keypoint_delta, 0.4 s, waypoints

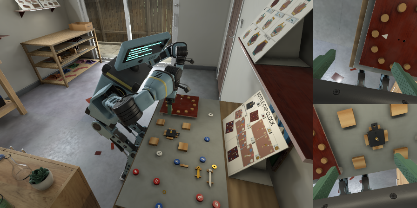R 72 560 750, -1 100 -1, -24 -1 -97, 110. L 160 572 1121, 0 100 1, -23 1 -97, 110. Base. Camera 1606, -1 59 81, 100 3 0

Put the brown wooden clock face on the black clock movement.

R500500500 L500500500 B516463500
